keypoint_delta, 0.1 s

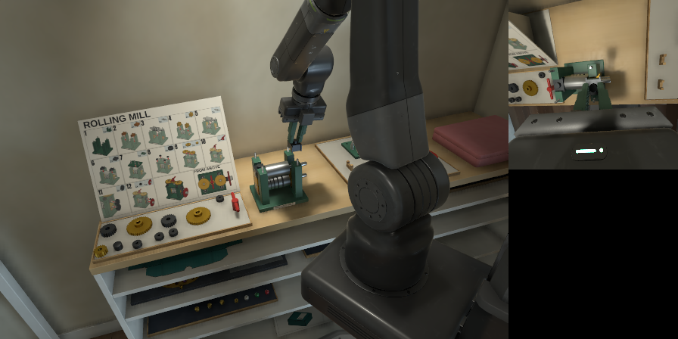R 75 441 809, -18 96 21, 96 13 24, 15. Camera 629, -5 55 83, 100 9 0

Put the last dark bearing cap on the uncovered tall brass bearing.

R494500497512503502483499496
